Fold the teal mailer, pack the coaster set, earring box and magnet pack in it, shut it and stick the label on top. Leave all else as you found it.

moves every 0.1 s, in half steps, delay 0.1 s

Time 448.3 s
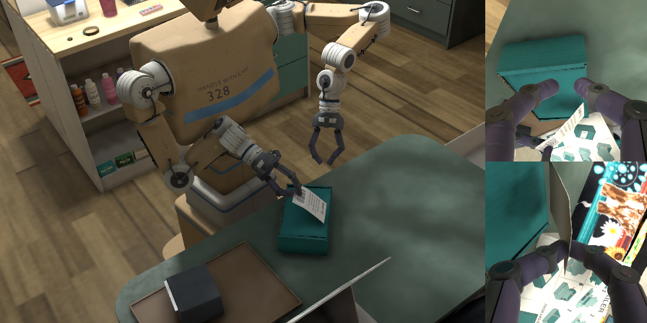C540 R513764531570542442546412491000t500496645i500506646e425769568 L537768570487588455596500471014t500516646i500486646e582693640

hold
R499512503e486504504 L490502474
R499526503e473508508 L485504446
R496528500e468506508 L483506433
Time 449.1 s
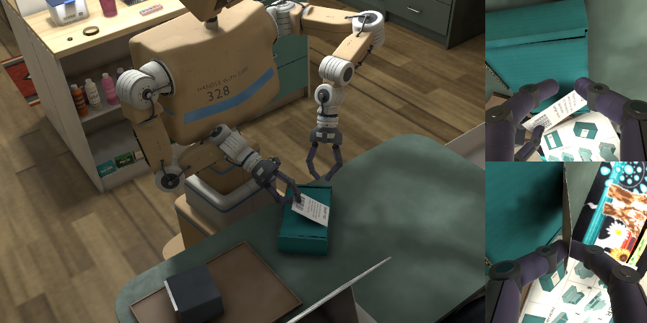C540 R512772531569542442546412491000t500496645i500506646e418770570 L533771553486589456596500471014t500516646i500486647e574695626

R485520505 L486510445
R484520503 L488512453
R486518502 L489512457
R491510504 L490512458
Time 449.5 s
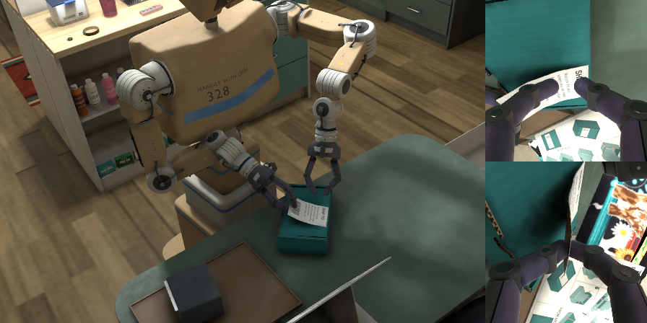C540 R509777532569542442546412491000t500496645i500506646e410771569 L530774540486589456596501471014t500516646i500486647e565697616

L492514462
L495508478
hold
hold
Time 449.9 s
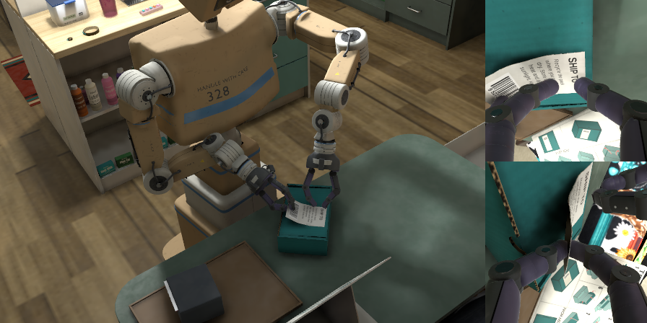C540 R508778532570542442546412491000t500496645i500506646e410771569 L529777533486589456596500471014t500516646i500486647e561699612

hold
hold
hold
R500498500
hold
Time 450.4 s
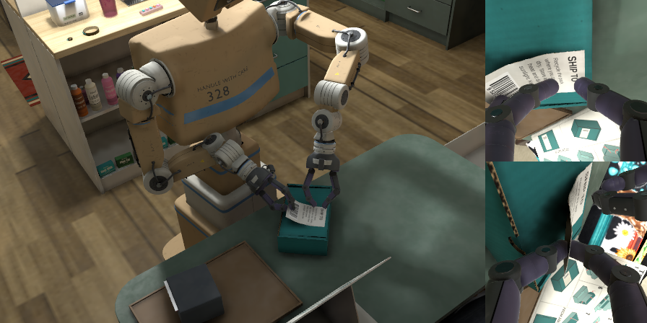C540 R508778532570542442546412491000t500496645i500506646e410771569 L529776533486588455596500471014t500516646i500486647e561699612

R501496502
hold
hold
hold
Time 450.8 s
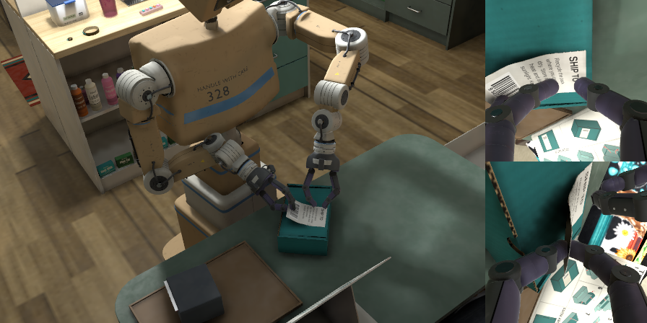C540 R508778532570542442546412491000t500496645i500506646e410771569 L529776533486588455596500471014t500516646i500486647e561699612

L496508500
L493520499
L494524501
L496520502
